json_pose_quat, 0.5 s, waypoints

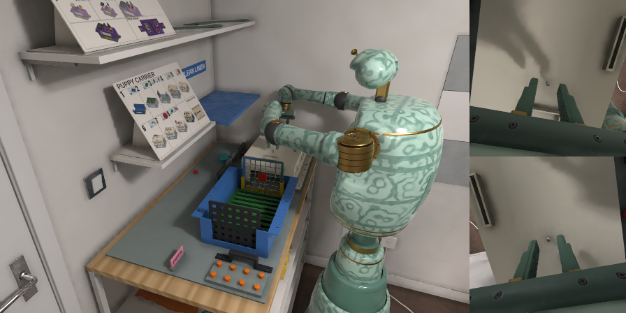R 557 -319 1066, -6 26 -96, 97 24 1, 29. L 512 -136 1063, 7 -25 -96, -97 -25 0, 32. Base. Camera -159 1145 1728, 52 -73 -45, -82 -57 -1
{"right": {"position": [0.557, -0.319, 1.066], "rotation": [0.104, -0.611, -0.781, -0.085], "gripper": 0.029}, "left": {"position": [0.512, -0.136, 1.063], "rotation": [0.080, 0.782, -0.609, 0.106], "gripper": 0.032}, "base": [0.000, 0.000, 0.000]}

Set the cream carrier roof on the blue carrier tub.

{"right": {"position": [0.556, -0.318, 1.040], "rotation": [0.099, -0.607, -0.784, -0.085]}, "left": {"position": [0.512, -0.136, 1.039], "rotation": [0.080, 0.782, -0.609, 0.107]}}
